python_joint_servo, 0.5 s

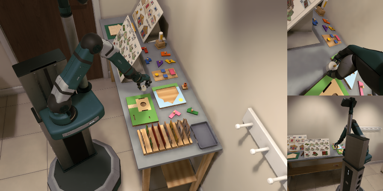R joints -92 35 118 -9 0, 24 535 854, 0 0 -100, -3 100 0, 31, tips 15 22 125, 21 68 125, 4 68 125. Torso joints 617. Base. Camera 931 -115 2072, -53 38 -76, 57 82 1
arm.servo_j([-1.609, 0.602, 2.055, -0.165, 0.006])
arm.gripper.move(0.031)
arm.move_thumb(0.015, 0.022, 0.125)
arm.move_index(0.021, 0.068, 0.125)
arm.move_middle(0.004, 0.068, 0.125)
torso.move(0.617)
base.move(0.000, 0.000, 0.000)

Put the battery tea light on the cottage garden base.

arm.servo_j([-1.456, 0.568, 2.230, -0.295, 0.001])
arm.gripper.move(0.016)
arm.move_thumb(0.016, 0.032, 0.123)
arm.move_index(0.020, 0.061, 0.124)
arm.move_middle(0.004, 0.065, 0.124)
